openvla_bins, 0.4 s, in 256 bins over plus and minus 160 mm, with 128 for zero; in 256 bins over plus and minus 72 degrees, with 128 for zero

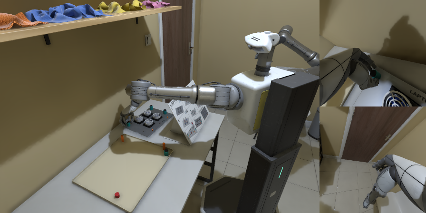R 803 -368 1504, 5 87 49, -46 -42 78, 104, tips 9 -10 133, 25 112 135, 7 113 135, -11 113 131. L -229 116 1398, 5 86 50, 90 -25 35, 32, tips 15 -27 134, 26 -75 135, 7 -75 135, -11 -44 69. Base. Camera 819, -5 -87 -49

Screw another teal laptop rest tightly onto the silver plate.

128 128 128 128 128 128 255 128 128 128 128 128 128 128 128 128 128 128 128 129 128 128 126 89 106 78 128 128 128 128 128 128 128 128 128 128 128 128 128 128 128
